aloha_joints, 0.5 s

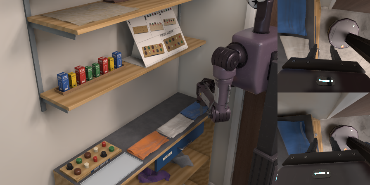R joints -10 11 -17 104 12 -92 84, 395 -206 904, 2 -12 -99, -98 -21 0, 43. L joints 0 -3 -30 92 -42 -93 -5, 360 -17 905, 0 0 -100, -98 -21 0, 44. Torso joints 916. Base. Camera -798 1399 1966, 71 -54 -45, -62 -79 -1
[-0.004, -0.047, -0.529, 1.598, -0.734, -1.631, -0.093, 0.40, -0.169, 0.191, -0.289, 1.816, 0.215, -1.610, 1.463, 0.39, 0.916, 0.000, 0.000, 0.000]

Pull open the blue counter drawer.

[-0.007, -0.046, -0.531, 1.601, -0.734, -1.632, -0.091, 0.40, -0.173, 0.192, -0.290, 1.820, 0.216, -1.611, 1.464, 0.39, 0.916, 0.000, 0.000, 0.000]
